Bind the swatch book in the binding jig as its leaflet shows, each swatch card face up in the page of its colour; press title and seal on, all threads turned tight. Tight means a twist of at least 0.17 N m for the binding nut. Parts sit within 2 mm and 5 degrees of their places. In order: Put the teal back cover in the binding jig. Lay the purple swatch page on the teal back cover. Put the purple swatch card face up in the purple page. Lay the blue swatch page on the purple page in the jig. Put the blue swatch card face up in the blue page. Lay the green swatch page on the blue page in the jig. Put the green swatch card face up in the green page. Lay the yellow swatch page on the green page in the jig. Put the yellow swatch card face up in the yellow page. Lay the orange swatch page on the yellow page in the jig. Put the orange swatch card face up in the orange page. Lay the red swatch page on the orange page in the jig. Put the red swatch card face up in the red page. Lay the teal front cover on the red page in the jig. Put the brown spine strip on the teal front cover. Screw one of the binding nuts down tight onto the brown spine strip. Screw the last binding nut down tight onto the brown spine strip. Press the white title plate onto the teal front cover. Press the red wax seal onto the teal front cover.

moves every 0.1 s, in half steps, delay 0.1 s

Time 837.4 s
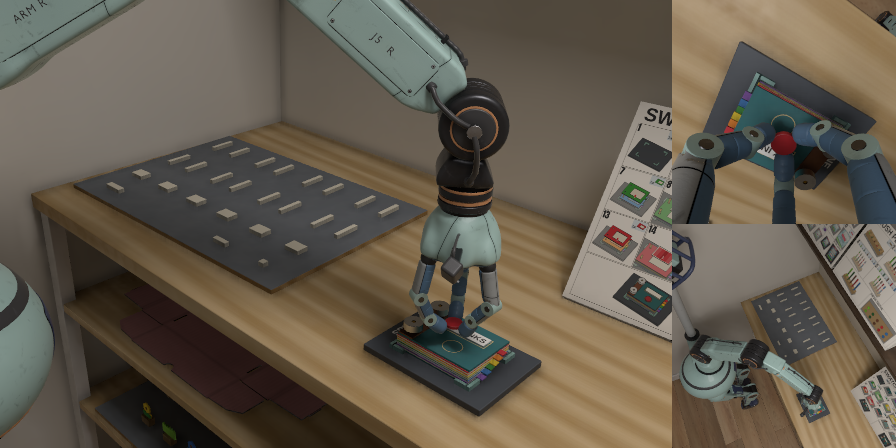C526 R538626440500600498429501571019t500483647i514509646m485509646e466515448

R501526502
R502520501
R500516500
R500510500m504498498
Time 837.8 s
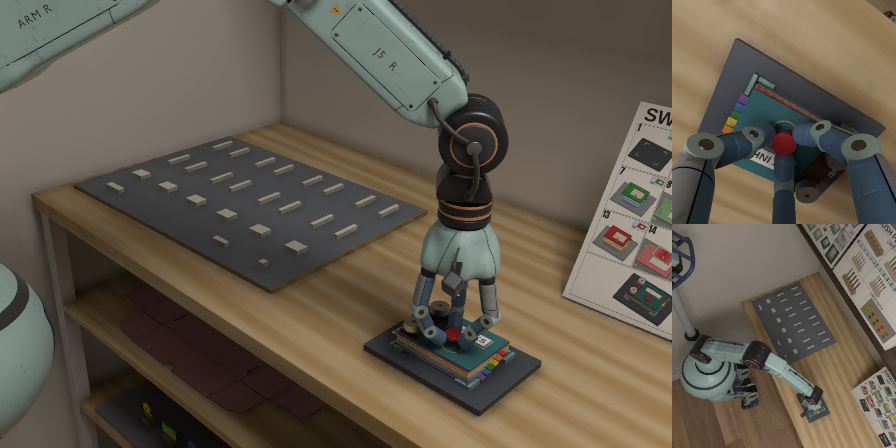C526 R539631441500600498429501570019t500483647i514509646m485509646e468518448

R500504500
hold
hold
Rt500502499i498500499m502499499
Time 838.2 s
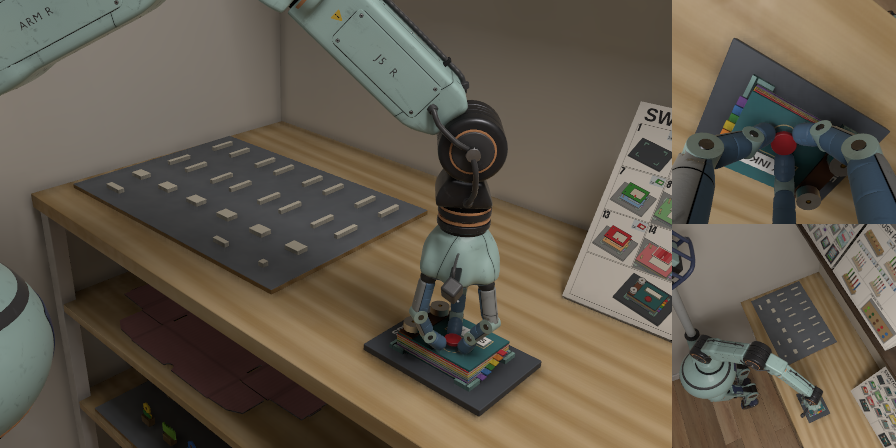C526 R539632441500600499429501570019t500483647i515509646m485509646e469518448

Rt500499500i499500500m501500500
Rt500498500i502501500m498501500
Rt500496500i504502500m496502500
Rt500495500i505502500m495503500
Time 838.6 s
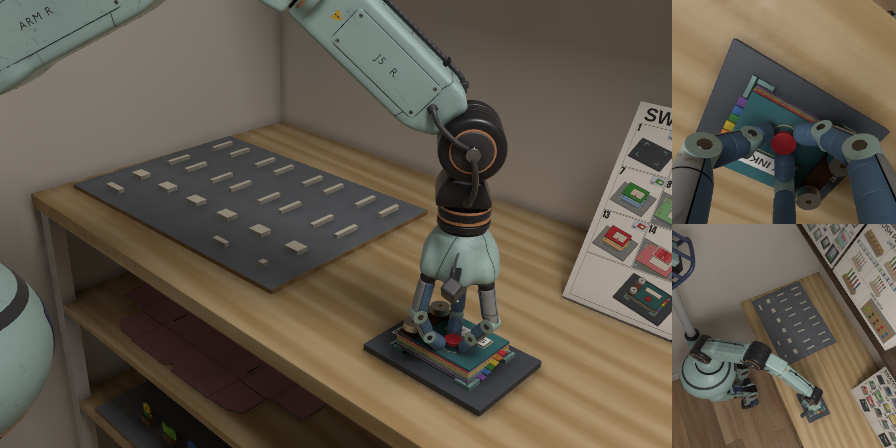C526 R539632441500600499429501570021t500481647i515509646m484510646e469518448

Ri504502500m497502500
Rm498501500
hold
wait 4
R500494500t500505500i496498500m504498500
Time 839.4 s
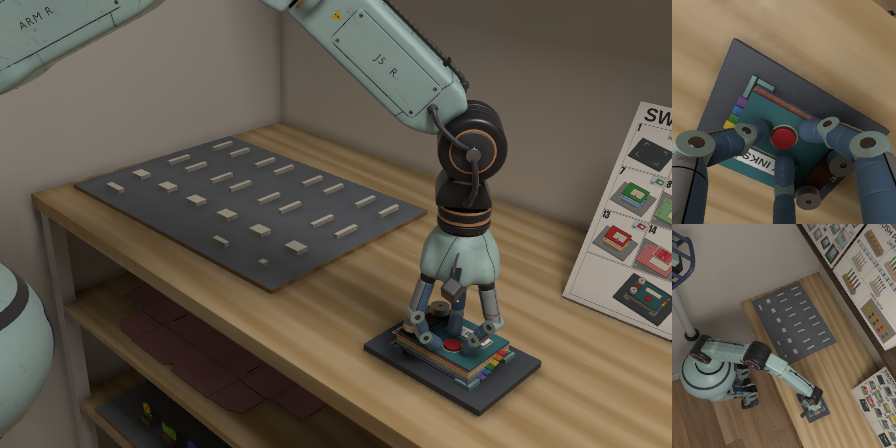C526 R539632441500600498429501570030t500477647i520511646m480512646e469518448

R500488500
R500490500t500505500i496498500m504497500
Rt500505500i496498500m504497500
R500500500501500502500t500505500i496498500m504497500
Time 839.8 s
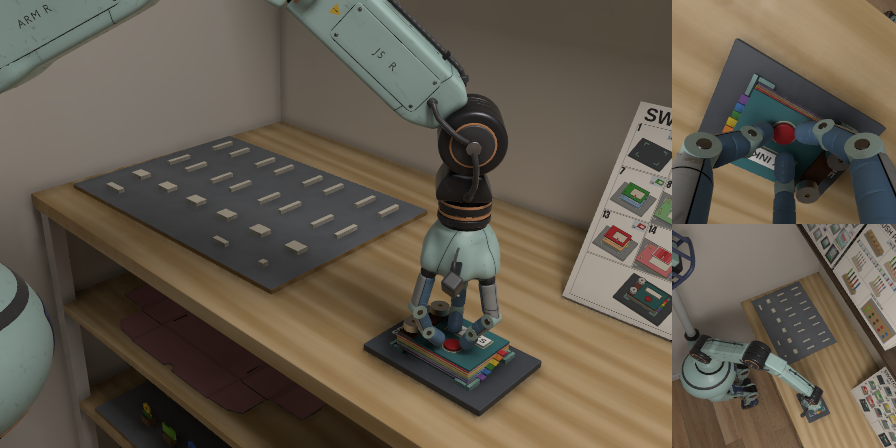C526 R539630441500600498429501570021t500482647i516510646m484510646e468517448

Rt500505500i496498500m504498500
Rt500505500i496497500m504498500
Rt500505500i496497500m504498500
Ri496497500m504497500
